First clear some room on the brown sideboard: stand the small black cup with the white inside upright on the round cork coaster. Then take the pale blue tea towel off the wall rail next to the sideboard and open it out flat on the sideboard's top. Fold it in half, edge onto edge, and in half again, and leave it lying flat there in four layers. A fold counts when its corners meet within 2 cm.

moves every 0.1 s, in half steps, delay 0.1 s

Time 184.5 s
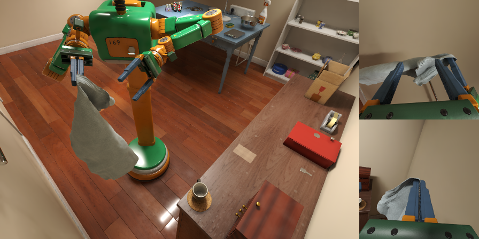C546 R440566347534508406410474465002e384597410 L466583363454521414460408499070e536554436

R514528476
R514528476
R514528476
R514528478
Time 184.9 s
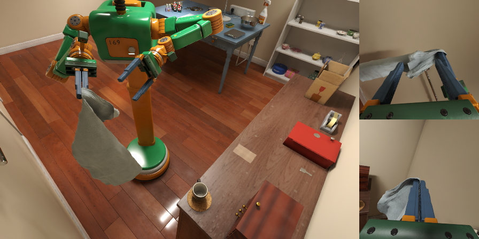C546 R444573341534508406410474465002e385600411 L466583363454521414460408499070e536554436

R512524482
R508518486
R504512492
R502506496
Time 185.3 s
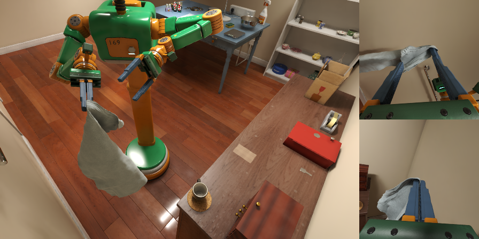C546 R447578336534508406410474465002e387601411 L466583363454521414460408499070e536554436

R500502500
hold
hold
hold
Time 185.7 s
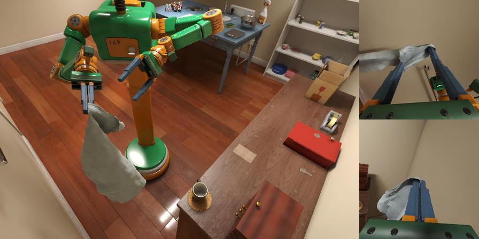C546 R447579335534508406410474465002e388602411 L466583363454521414460408499070e536554436

hold
R498498504
hold
hold
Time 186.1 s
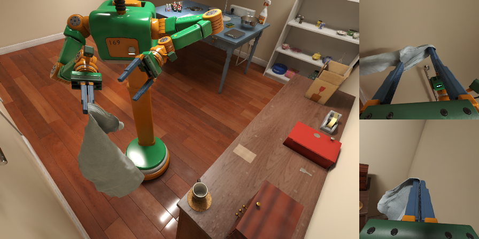C546 R447579335534508406410474465002e388602411 L466583363454521414460408499070e536554436

R498498502
hold
L500498502498500500500
L508498500496498496500
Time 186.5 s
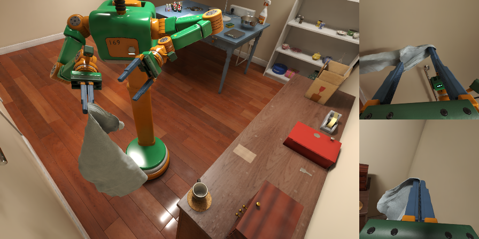C546 R447579335534508406410474465002e388602411 L466583363454521414460408499070e536554436

L522496496494496492500
L536494492492492486500
L550492489490490482500
L560492489486488480500e514504530
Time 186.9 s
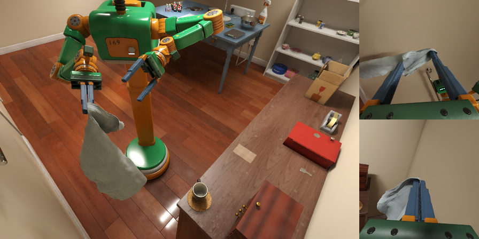C546 R447579335534508406410474465002e388602411 L471582362458520411455411501070e538555439

L568490491484486478500e512506532
L574490493486484474500e512510536
L576492495486484472500e514522538
L572496497486486472500e514528538
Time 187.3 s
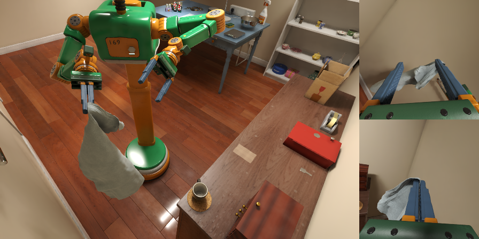C546 R447579335534508406410474465002e388602411 L486581359470516406440420505070e541557447

L562502499486488472500
L548506501488492474500
L528510504488496474500e506554518
Re500496500 L504514502488502474500e502560508
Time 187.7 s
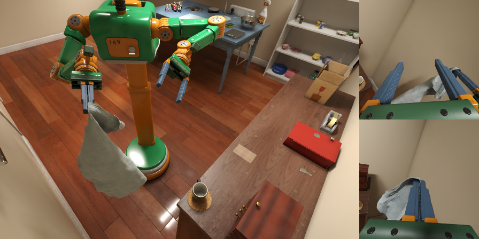C546 R447579335534508406410474465002e388602411 L499581358481511403424435507070e544566455

Re504502500 L480516500488510472500e498560496
L458516497486514472500e492558480
L442516493486516470500e488554468
L436520491486514466500e486544460
